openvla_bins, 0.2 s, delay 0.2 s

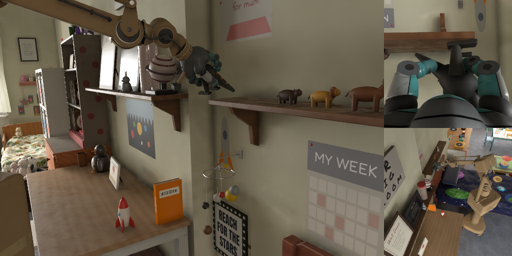R 61 -166 973, 66 47 58, -25 -58 77, 51, tips 0 -33 117, 33 19 119, -32 18 118. Camera 1391, -4 -98 -18

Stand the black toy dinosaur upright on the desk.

101 147 138 125 123 129 70 128 128 128 128 128 128 128 128 128
